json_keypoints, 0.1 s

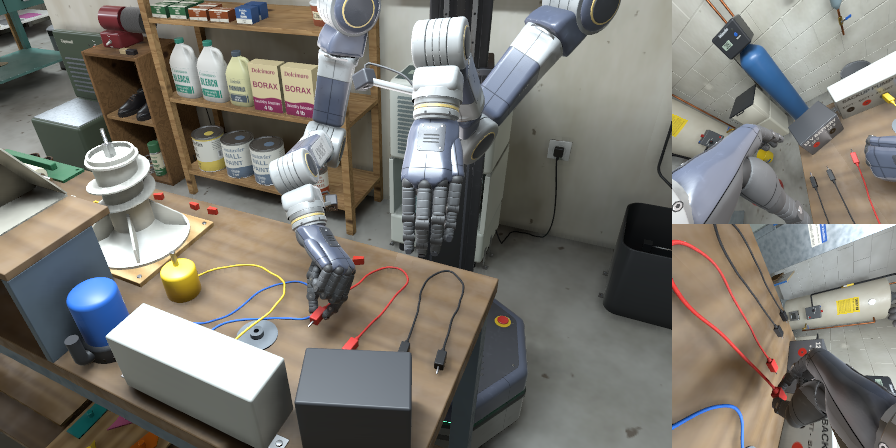R 532 -184 56, 53 -21 -82, 36 93 0, 2, tips 15 34 124, 16 58 125, 7 44 64, -10 40 57, -21 40 52. L 532 -27 251, 0 0 -100, -100 0 0, 96, tips 15 12 123, 21 -106 124, 4 -106 125, -13 -107 122, -28 -104 102. Base. Camera 1137 28 675, -79 -23 -57, -23 97 -7
{"right": {"points": [468.0, -159.5, 154.7, 527.8, -194.8, 56.3, 535.8, -174.0, 56.2], "thumb": [15.3, 33.9, 124.0], "index": [16.4, 58.4, 125.1], "middle": [6.6, 43.9, 64.3], "ring": [-10.0, 40.4, 57.5], "little": [-21.3, 40.4, 52.0]}, "left": {"points": [532.1, -26.8, 371.1, 473.8, -26.5, 251.2, 589.8, -26.5, 250.9], "thumb": [15.1, 12.0, 123.1], "index": [21.1, -105.7, 124.2], "middle": [4.0, -106.2, 125.3], "ring": [-12.5, -106.9, 121.5], "little": [-28.1, -104.4, 102.2]}, "base": [0.0, 0.0, 0.000]}

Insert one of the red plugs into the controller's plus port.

{"right": {"points": [471.7, -160.6, 154.8, 532.1, -195.4, 56.5, 539.3, -176.7, 56.4], "thumb": [16.8, 49.2, 118.4], "index": [18.8, 42.8, 119.0], "middle": [6.6, 44.4, 63.4], "ring": [-10.3, 40.7, 57.4], "little": [-21.2, 41.3, 51.2]}, "left": {"points": [532.2, -26.9, 371.1, 473.9, -26.5, 251.3, 589.9, -26.5, 250.9]}}
